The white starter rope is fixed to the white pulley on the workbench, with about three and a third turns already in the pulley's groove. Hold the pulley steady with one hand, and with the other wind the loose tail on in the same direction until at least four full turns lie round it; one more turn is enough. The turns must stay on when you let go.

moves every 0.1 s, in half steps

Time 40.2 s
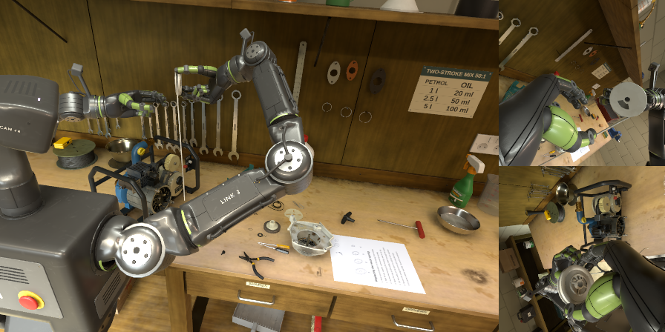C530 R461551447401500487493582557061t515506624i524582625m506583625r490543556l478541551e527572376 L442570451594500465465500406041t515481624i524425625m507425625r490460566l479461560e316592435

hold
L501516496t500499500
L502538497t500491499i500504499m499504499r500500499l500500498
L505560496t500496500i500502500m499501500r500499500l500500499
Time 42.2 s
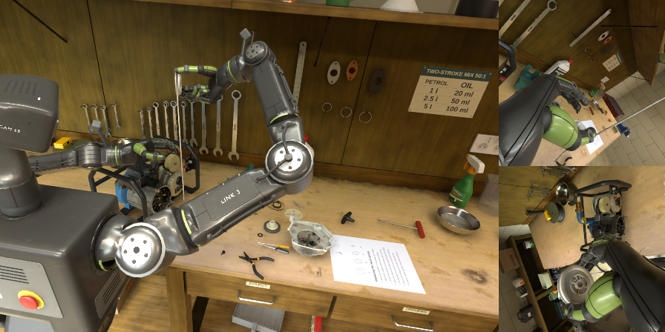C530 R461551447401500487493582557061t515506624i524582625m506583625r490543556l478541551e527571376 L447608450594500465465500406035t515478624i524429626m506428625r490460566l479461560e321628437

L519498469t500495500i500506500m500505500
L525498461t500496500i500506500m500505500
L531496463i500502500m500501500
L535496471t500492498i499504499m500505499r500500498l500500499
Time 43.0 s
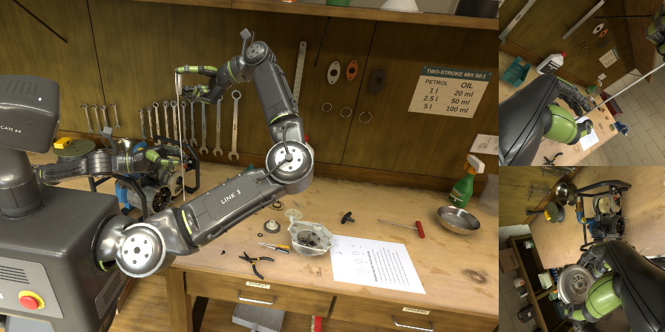C530 R461551447401500487493582557061t515506624i524582625m506583625r490543556l478541551e527572376 L459608440594500465465500406012t515466624i524440625m506439625r490460565l478461559e334635439

hold
hold
Lt500498500i500502500m500502500
Lt500495500i500505500m500504500
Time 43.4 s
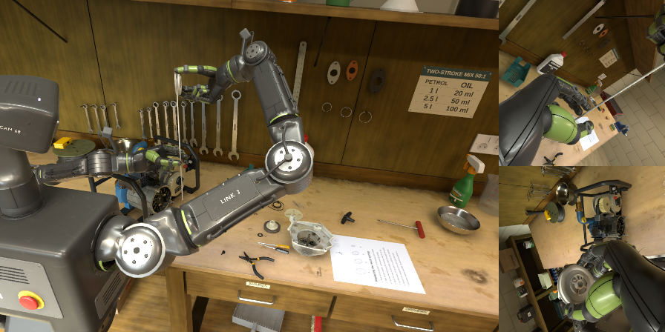C530 R461551447401500487493582557061t515506624i524582625m506583625r490543556l478541551e527572376 L459608440594500465465500406015t515468624i524438625m506437625r490460566l478461560e334635439

Lm500504500
Lt500495500i500505500m500504500
Lt500495500i500505500m500504500
Lt500495500i500505500m500504500
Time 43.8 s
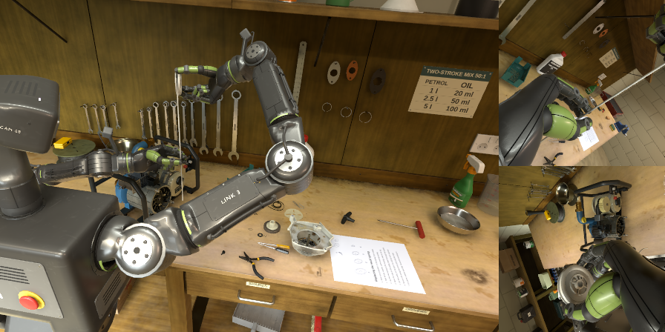C530 R461551447401500487493582557061t515506624i524582625m506583625r490543556l478541551e527572376 L459608440594500465465500406003t516461625i524445626m506443625r490460566l478461560e334635439

Lt499495500i500505500m500504500
Lt499495500i500505499m500505500
Lt500495500i500506499m500505500
Lt500494499m500505500
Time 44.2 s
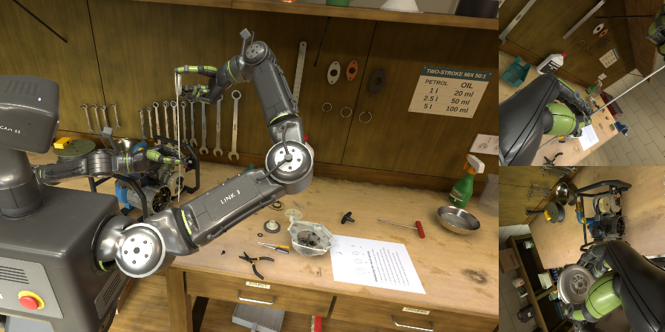C530 R461551447401500487493582557061t515506624i524582625m506583625r490543556l478541551e527572376 L459608440594500465465500406000t515458625i525449626m506448626r490460566l478461560e334635439

Lm500506500
Lt501492497i498505498m500504498r500500499l500500499
Lt501487496i497507498m500506497r500500497l501500497
hold
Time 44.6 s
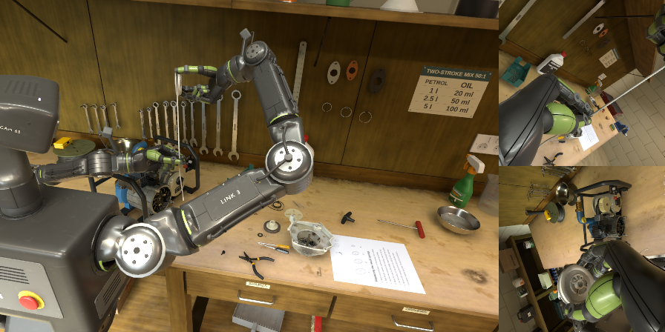C530 R461551447401500487493582557061t515506624i524582625m506583625r490543556l478541551e527572376 L459608440594500465465500406000t515458625i525450626m507450626r490460565l479461559e334635439

Lr500500497l501499497
Lr500500497l501500497
Lr500500497l500500498
Lr500500497l500500498
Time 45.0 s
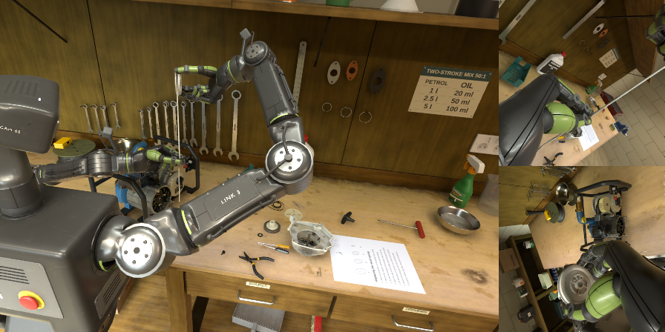C530 R461551447401500487493582557061t515506624i524582625m506583625r490543556l478541551e527572376 L459608440594500465465500406000t515458626i524450626m507451626r490460562l479460555e334635439

Ll500499498
Lr500499498
Ll500499498
L493496515507500501500
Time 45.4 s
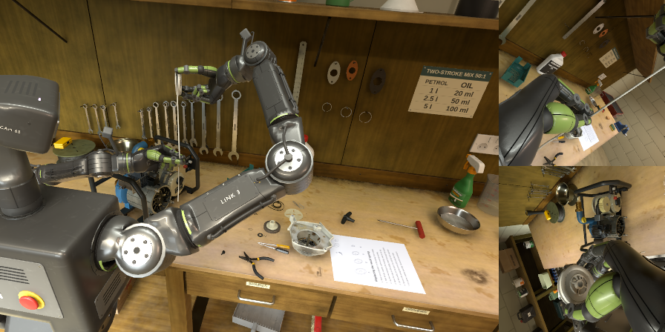C530 R461551447401500487493582557061t515506624i524582625m506583625r490543556l478541551e527572376 L459608440594500465465500406000t515458626i524450626m507451626r490460559l479460553e334635439

L488496539517500501500r499499499
L482490559528500504500
L478486574536500505500r500499499
L478478577540500504500r500499499
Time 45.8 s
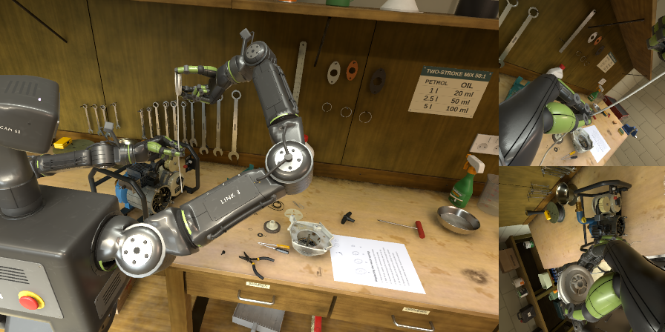C530 R461551447401500487493582557061t514506624i524582625m506583625r490543556l478541551e527572376 L456607453593510466464517408000t515458626i524450626m507451626r490458558l478459552e329626440

L479470575543500503500
L479464572542500505500
L478458567542500505500
L479454562542498505500
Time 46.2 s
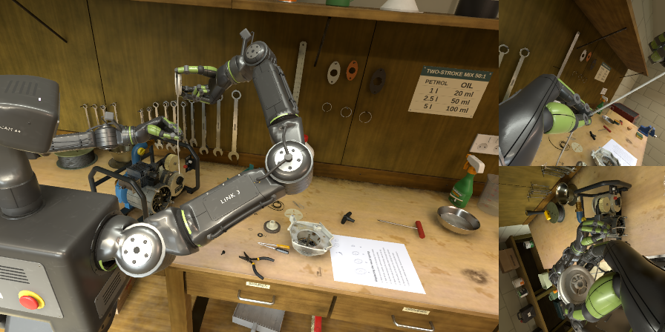C530 R461551447401500487493582557061t514506624i524582625m506583625r490543556l478541551e527572376 L452600469593523470463545419000t515458626i525450626m507451626r490458557l478459552e326610442

L480450558542498505500
L482444552542500505500
L485440549542500505500
L490436543542498505500e523456500
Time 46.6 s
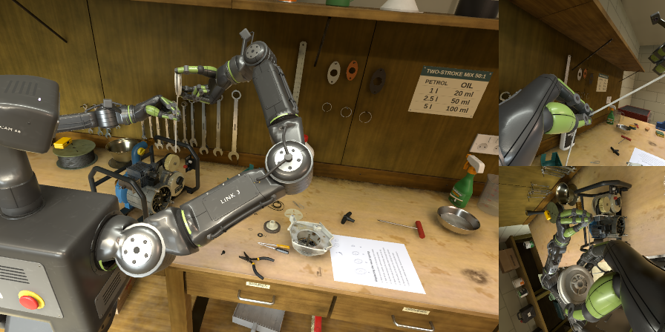C530 R461551447401500487493582557061t514506624i524582625m506583625r490543556l478541551e527572376 L448588482591535480461567437000t515458626i525450626m507451626r490458557l478459552e329596442

L490434538542498505500e529462502
L493430532542500505500e530464501
L495428526542500505500
L495428519540498504500
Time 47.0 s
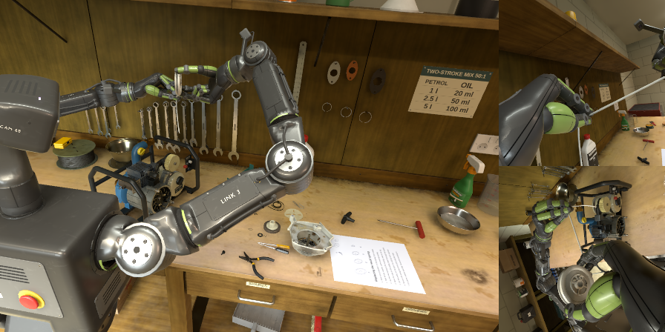C530 R461551447401500487493582557061t514506624i524582625m506583625r490543556l478541551e527571376 L447574491590544493457582462000t515458626i525450626m507451626r490458557l478459552e335587441

L495426514540498504500
L495424506542500505500
L497426500542500505500
L501426496542500505500m499504498
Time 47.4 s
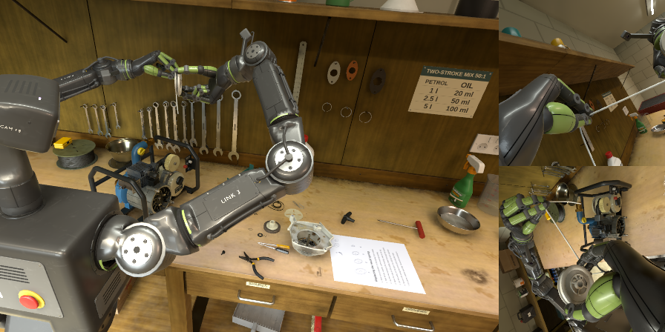C530 R461551447401500487493582557061t514506624i524582625m506583625r490543556l478541551e527572376 L447560493588547506454588485000t515458626i525450626m507451626r490458557l478459552e341579440

L503426492542498505500
L516428489542498505500
L531430486543500503500
L542432482542500502500
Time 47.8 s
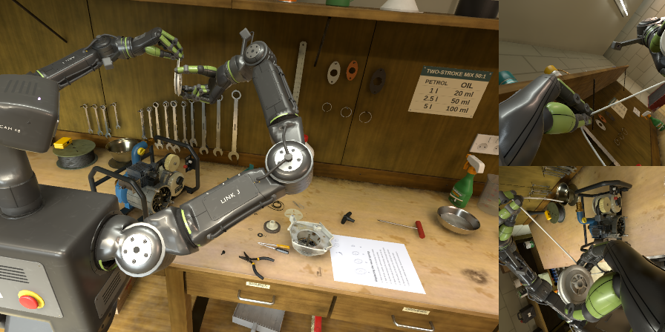C530 R461551447401500487493582557061t514506624i524582625m506583625r490543556l478541551e527572376 L451542492586546523450585517000t515458626i524450626m506452625r490458557l478459552e352571437

L543432478542500505500
L536436470542500505500
L527440462543500503500
L513442457543498503500
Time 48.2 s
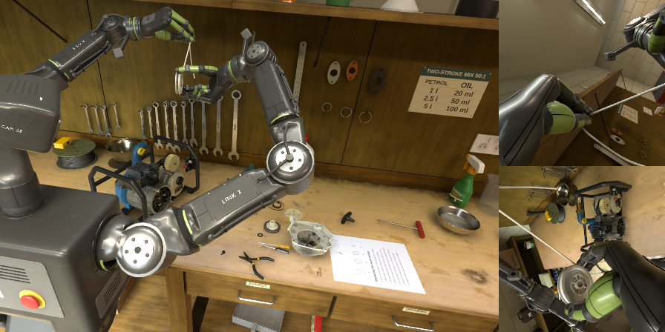C530 R462551447401500488493582557061t514506624i524582625m506583625r490543556l478541551e527571376 L460530488585540535447575540000t515458626i524450626m506452626r490458557l478459552e368564431

L501446453540498504500
L498452448540500504500
L499456446542500505500
L500462442542500505500
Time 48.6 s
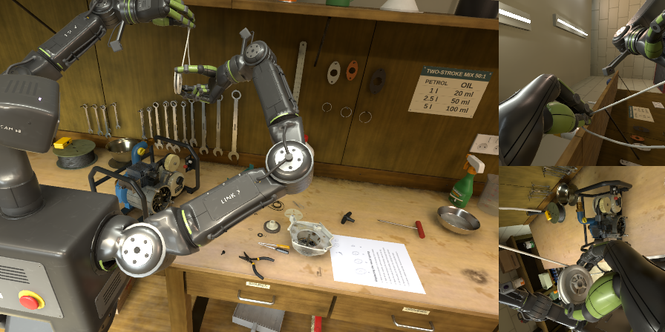C530 R461551447401500487493582557061t515506624i524582625m506583625r490543556l478541551e527571376 L462518477583529548444554563000t515458626i524450626m506452625r490458557l478459552e368557426

L501466437542500505500
L498472435542500505500
L494476432543500503500
L493484431542502505500
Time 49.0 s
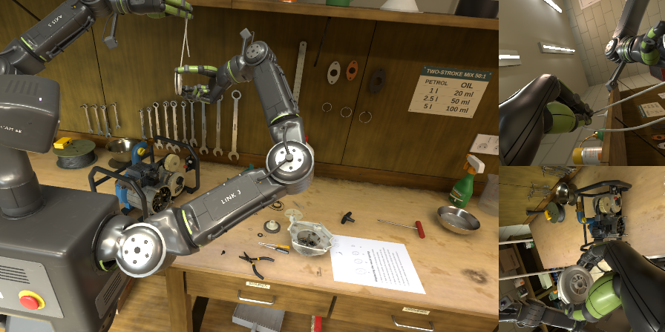C530 R461551447401500487493582557061t515506624i524582625m506582625r490543556l478541551e527571376 L462511464582515556442528577000t515458626i524450626m506452625r490458557l478459552e359552423

L492490433539502505500
L494494442533500503500
L496496456526500502500
L496498476514500501500
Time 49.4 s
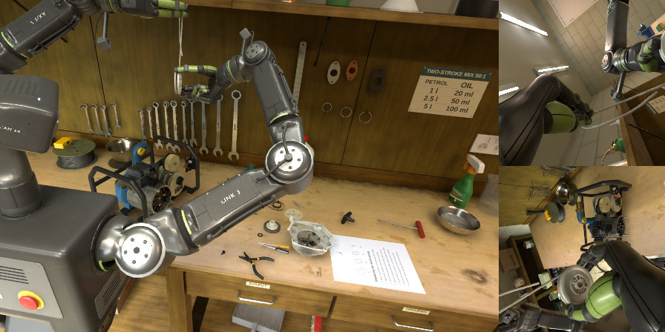C530 R461551447401500487493582557061t514506624i524582625m506582625r490543556l478541551e527571376 L462509453581504558442508581000t515458626i524450626m506452625r490458557l478459552e352549420

hold
L497496498
L497496498500502500500
hold
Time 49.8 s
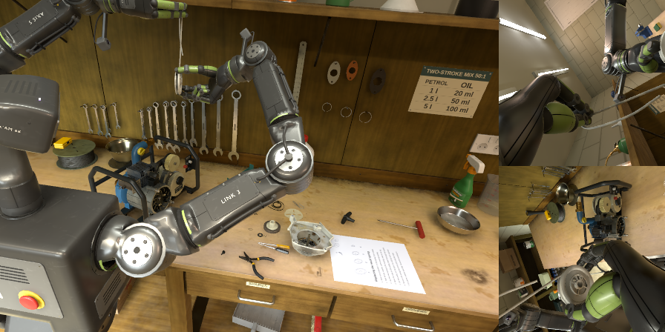C530 R461551447401500487493582557061t514506624i524582625m506582625r490543556l478541551e527571376 L462509451582502558442504582000t515458626i524450626m506452625r490458557l478459552e352549420

hold
hold
hold
L495502496
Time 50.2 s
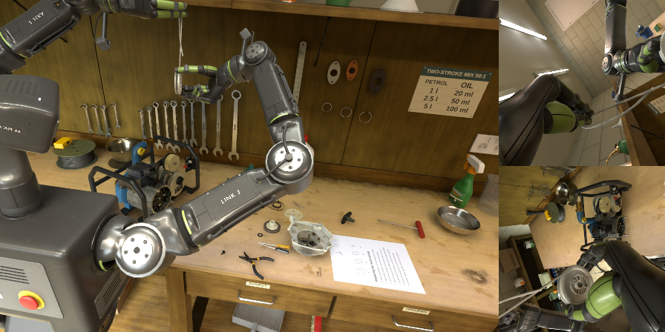C530 R461551447401500487493582557061t514506624i524582625m506582625r490543556l478541551e527571376 L462509451582502558442504582000t515458626i524450626m506452625r490458557l478459552e352549420

L495506496
L497506498
L497506498
L497504498
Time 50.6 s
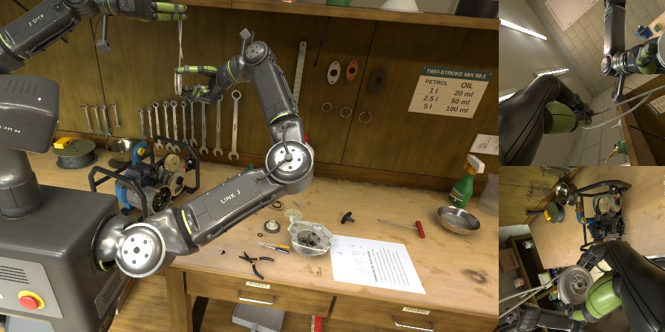C530 R461551447401500487493582557061t514506624i524582625m506582625r490543556l478541551e527571376 L462511451582502558442504582000t515458626i524450626m506452625r490458557l478459552e351549420

L497502498
hold
hold
L496498495502500501500
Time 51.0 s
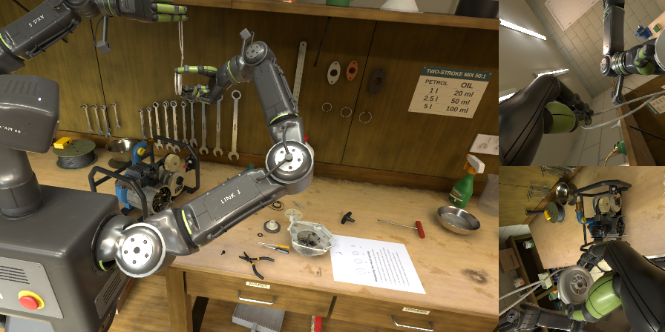C530 R461551447401500487493582557061t514506624i524582625m506582625r490543556l478541551e527571376 L462511451582502558442504582000t515458626i524450626m506452625r490458557l478459552e350549420

L494500485509500502500
L492504471519500502500
L492508455530500503500
L491514443538500504500e469486481
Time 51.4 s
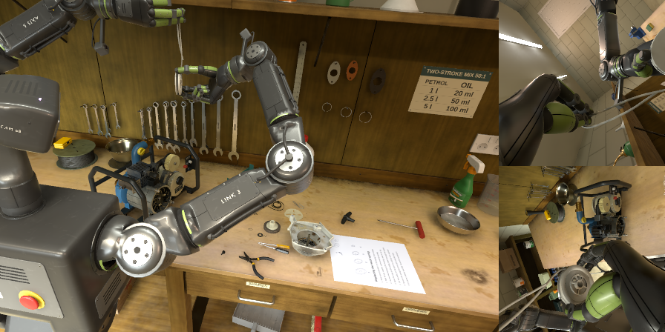C530 R461551447401500487493582557061t514506624i524582625m506582625r490543556l478541551e527571376 L461512446582495557442491581000t515458626i524450626m506452625r490458557l478459552e347548419

L491520440542500505500
L493524444542500505500
L494528449542500505500
L493532454542500505500
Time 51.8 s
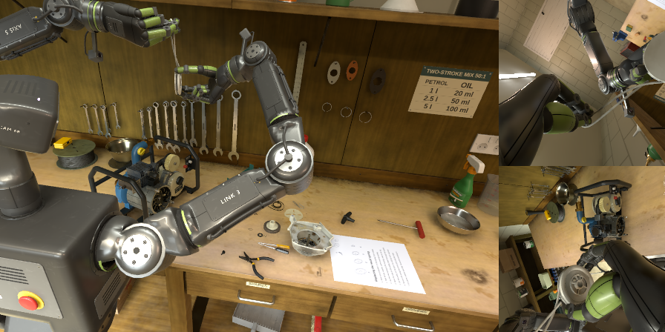C530 R461551447401500487493582557061t514506624i524582625m506582625r490543556l478541551e527571376 L460517433582480554443464574000t515458626i524450626m506452625r490458557l478459552e340545414

L492536458541500506500
L491538460541500506500
L491540463542500505500
L491542465542500505500
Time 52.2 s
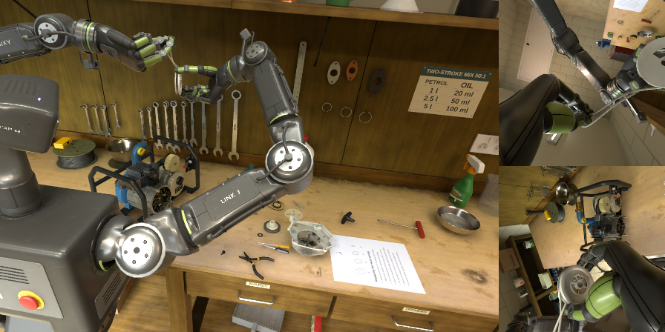C530 R461551447401500487493582557061t514506624i524582625m506582625r490543556l478541551e527571376 L459525424583468546445440558000t515458626i524450626m506452625r490458557l478459552e334544410

L492544471541500506500
L496546476541500506500
L499546482542500505500
L498546486542500505500
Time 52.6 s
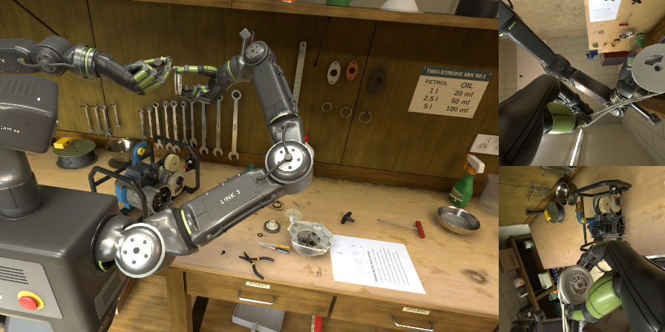C530 R461551447401500487493582557061t514506624i524582625m506582625r490543556l478541551e527571376 L459535419584458534447423536000t515458626i524450626m506452625r490458557l478459552e331541404

L505546491541500506500
L511546496541500506500
L520546500541500506500
L526544505542500505500
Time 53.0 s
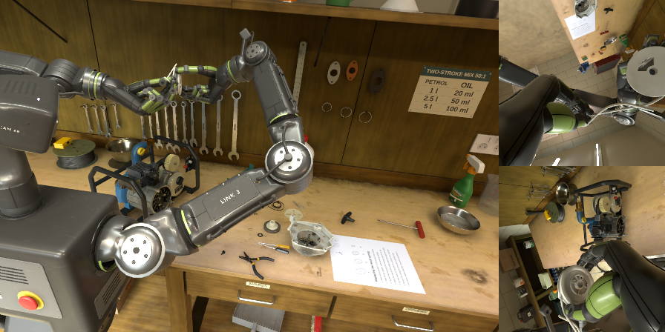C530 R461551447401500487493582557061t514506624i524582625m506582625r490543556l478541551e527571376 L462546418586454519451413509000t515458626i524450626m506452625r490458557l478459552e335536396

L527542508542500505500
L524542511542500505500e560478458
L512540514542500505500e550488475
L501538516541500506500e537494485
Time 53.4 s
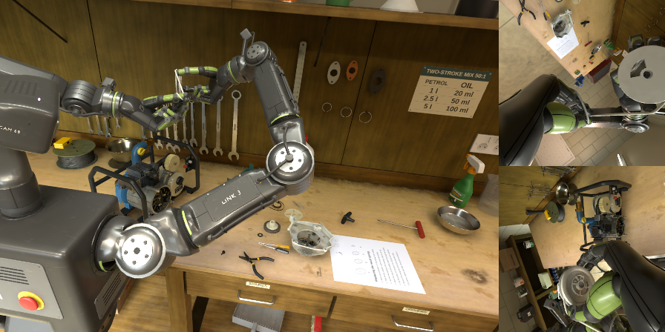C530 R462551446401500487492582557061t509506624i524581625m506583625r490543556l478541551e527572376 L468555420588453504454413481000t515458626i524450626m506452625r490458557l478459552e347531387

L494536518541500506500e531498493
L492534519542500505500e529500502
L494532521542500505500e524502511
L496532522541498506500e521506519
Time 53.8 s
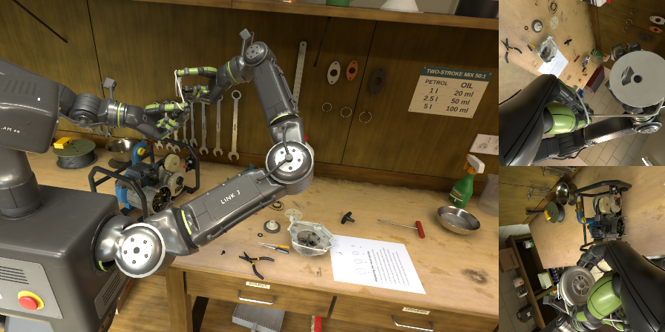C530 R461551447401500487493582557060t507507623i524581625m506583625r490543556l478541551e527572376 L467561424590457491457420457000t515458626i524450626m506452625r490458557l478459552e352531388

L494528523541498506500e516508522
L490526525542500508500e512510527
L485522526542500508500e504510531
L479522527541500506500e495512536
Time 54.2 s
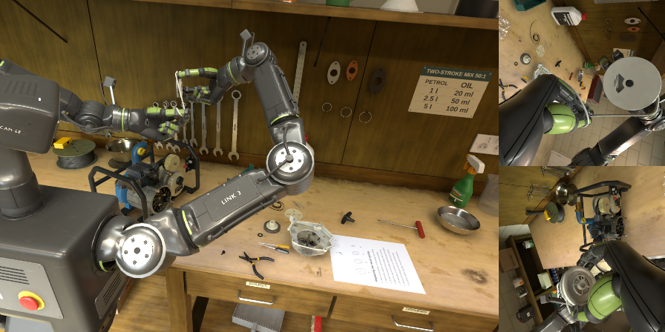C530 R462552447401500487493582557060t505508623i524581625m506584625r490543556l478541551e527572376 L466567430592466479461437433000t516458626i524451625m506452625r490458557l478459552e353533393

L478518526541500506500e489514537
L479516527541500506500e485518539
L482512529541500506500e484520541
L485510529541500506500e485520539
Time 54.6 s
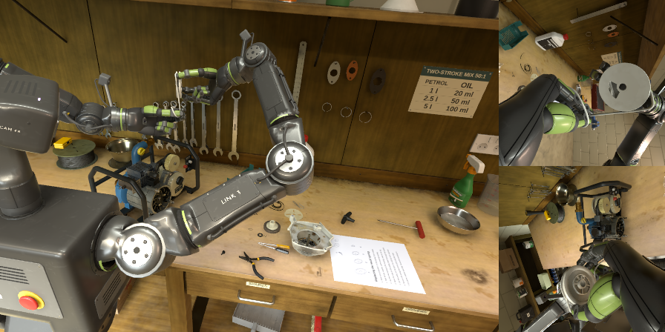C530 R461552447401500487493582557060t505509623i524583625m506586625r490543556l478541551e527572376 L461570437593477470463460416000t516458626i524451625m506452625r490458557l478459552e349536401

L490510523533500506500e487518536
L495510516522500504500e491516531
L497508508510500503500e495512519
hold
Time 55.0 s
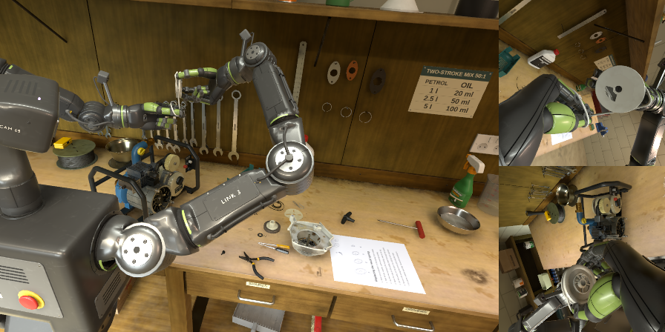C530 R461552447401500487493581558059t505511623i525584625m506587626r490543556l478541551e528572376 L460570441593487466464479409000t516458626i524450625m506452625r490458557l478459552e346539406

hold
hold
L497510500
hold
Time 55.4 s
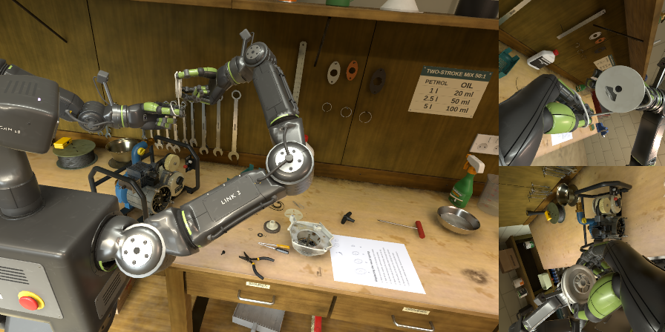C530 R461551447401500487493581558059t505511623i525584625m506587626r490543556l478541551e527572376 L460570441593487466464479409000t516458626i524450625m506452625r490458557l478459552e346539406

hold
hold
hold
hold
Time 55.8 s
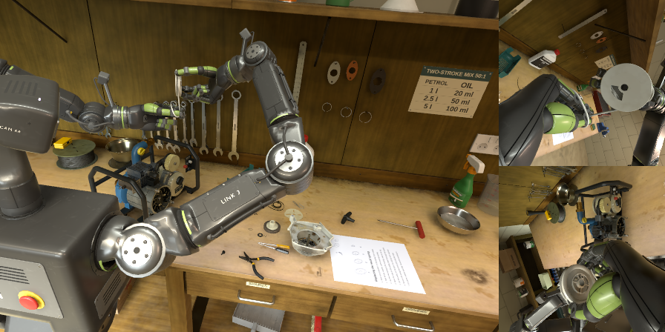C530 R461551447401500487493582557061t510509624i525584625m506586626r490543556l478541551e527572376 L460571442593488466464479409000t516458626i524450625m506453625r490458557l478459552e346539406

hold
hold
hold
hold
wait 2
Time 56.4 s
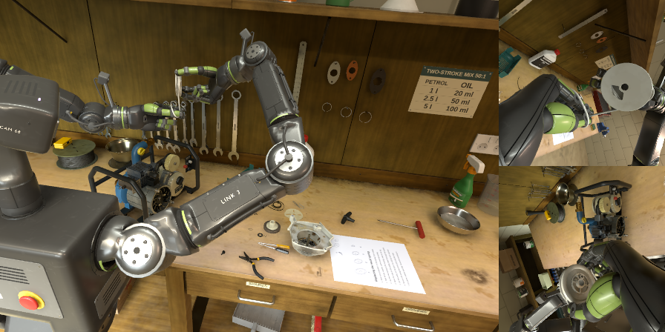C530 R461551447401500487493582557061t511509624i525584625m506586626r490543556l478541551e527572376 L460571441593488466464479409000t516458626i524450625m506453625r490458557l478459552e346539406

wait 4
L497500498
hold
hold
hold
L501496493490500500500e493506509
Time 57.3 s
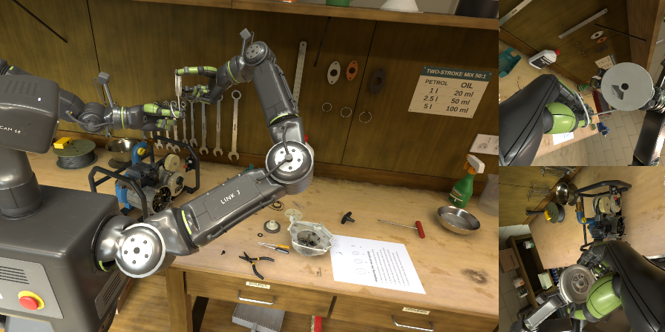C530 R461551447401500487493582557061t511509624i525584625m506586626r490543556l478541551e527572376 L460571441593488466464478409000t515458626i524450625m506453625r490458557l478459552e346539406

L504492485478500498500e485510516
L504490478472500496500e484512518
L504490475468500495500e486510515
L507488475465500496500e494504505
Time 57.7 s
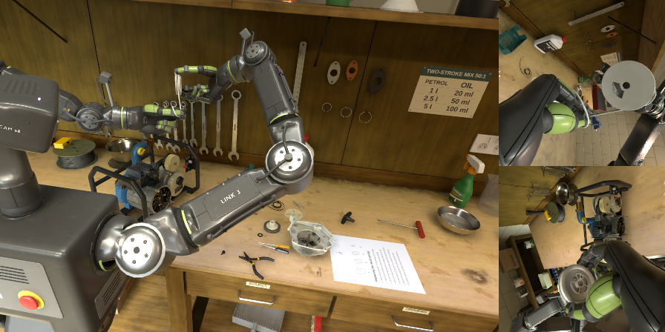C530 R461551447401500487493582557061t514508624i524583625m506584625r490543556l478541551e527571376 L462569437593478470463459416000t515458626i524450625m506452625r490458557l478459552e343541409

L507486475465500496500
L510488475465500496500
L512488474465500496500
L512488474465500496500
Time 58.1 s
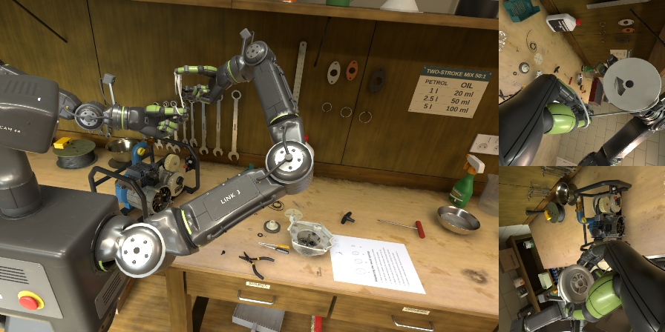C530 R461551447401500487493582557061t514508624i524583625m506584625r490543556l478541551e527571376 L465567432592468477462440430000t515458626i524450625m506452625r490458557l478459552e343540408

L512486474468500495500
L511488476472500496500
L508492481478500498500
L503498487
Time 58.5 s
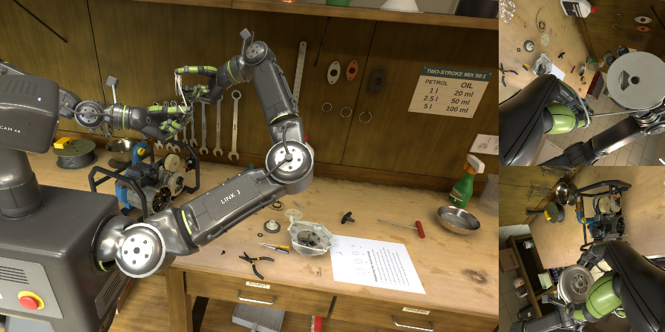C530 R461551447401500487493582557061t513508624i524583625m506584625r490543556l478541551e527571376 L467565429591462484460429442000t515458626i524450625m506452625r490458557l478459552e345539406

L499504494501500498500
L493508502512500501500
L488512509519502502500
L483514515528502504500
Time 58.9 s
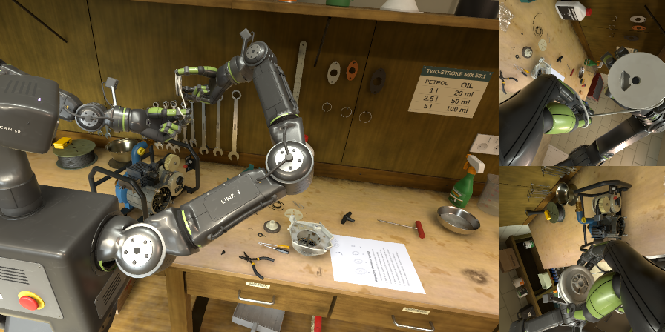C530 R461551447401500487493582557061t512508624i524583625m506584625r490543556l478541551e527571376 L467567429591464481460433438000t515458626i524450625m506452625r490458557l478459552e345540407

L480514520533500503500
L478512521535500504500
L480510520535500504500
L480508522535500504500
